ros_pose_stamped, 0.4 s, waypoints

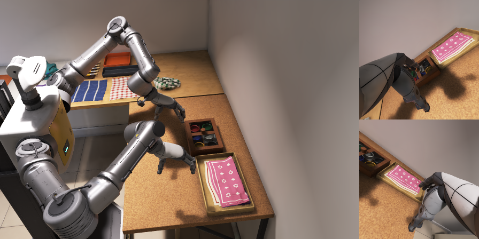R 579 -243 974, 3 0 -100, 100 -2 3, 104, tips 9 -10 133, 25 112 135, 7 112 136, -12 113 132. L 578 42 974, 3 0 -100, -100 2 -3, 104, tips 9 10 133, 25 -112 135, 7 -112 135, -12 -113 132. Base. Camera 543 -986 1805, 6 78 -63, 99 -11 -4
right_pose: {position: {x: 0.5795, y: -0.2427, z: 0.9737}, orientation: {x: 0.713, y: 0.701, z: 0.010, w: 0.009}}
right_gripper: {position: 0.1037}
right_thumb: {thumb_x: 0.0087, thumb_y: -0.0102, thumb_z: 0.1330}
right_index: {index_x: 0.0249, index_y: 0.1123, index_z: 0.1347}
right_middle: {middle_x: 0.0067, middle_y: 0.1124, middle_z: 0.1358}
right_ring: {ring_x: -0.0118, ring_y: 0.1130, ring_z: 0.1318}
left_pose: {position: {x: 0.5781, y: 0.0416, z: 0.9742}, orientation: {x: -0.701, y: 0.713, z: -0.010, w: 0.010}}
left_gripper: {position: 0.1037}
left_thumb: {thumb_x: 0.0088, thumb_y: 0.0099, thumb_z: 0.1329}
left_index: {index_x: 0.0249, index_y: -0.1122, index_z: 0.1349}
left_middle: {middle_x: 0.0066, middle_y: -0.1123, middle_z: 0.1353}
left_ring: {ring_x: -0.0117, ring_y: -0.1127, ring_z: 0.1318}
base: {forward: 0.0000, left: 0.0000, turn_left: 0.000}

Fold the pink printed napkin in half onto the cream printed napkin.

right_pose: {position: {x: 0.5480, y: -0.2375, z: 0.9777}, orientation: {x: 0.713, y: 0.701, z: 0.007, w: 0.007}}
right_thumb: {thumb_x: 0.0089, thumb_y: -0.0095, thumb_z: 0.1337}
right_index: {index_x: 0.0249, index_y: 0.1120, index_z: 0.1347}
right_middle: {middle_x: 0.0066, middle_y: 0.1118, middle_z: 0.1357}
right_ring: {ring_x: -0.0117, ring_y: 0.1132, ring_z: 0.1317}
left_pose: {position: {x: 0.5485, y: 0.0619, z: 0.9781}, orientation: {x: -0.701, y: 0.713, z: -0.006, w: 0.009}}
left_thumb: {thumb_x: 0.0086, thumb_y: 0.0096, thumb_z: 0.1329}
left_index: {index_x: 0.0250, index_y: -0.1119, index_z: 0.1344}
left_middle: {middle_x: 0.0065, middle_y: -0.1125, middle_z: 0.1353}
left_ring: {ring_x: -0.0116, ring_y: -0.1125, ring_z: 0.1318}
base: {forward: 0.0002, left: 0.0002, turn_left: 0.000}
